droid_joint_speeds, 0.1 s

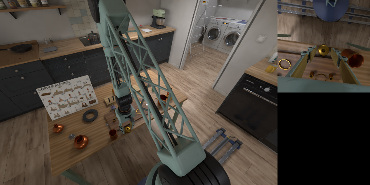R joints 3 53 140 0 -13 -3, 516 -27 39, 0 0 -100, 0 100 0, 67. Torso joints 223. Base. Camera 50 165 898, 61 -40 -68, -54 -84 0

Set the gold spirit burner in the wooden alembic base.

[-0.01, 0.03, 0.00, 0.00, -0.03, 0.01, 0.75, 0.000, 0.000, 0.000, 0.00]
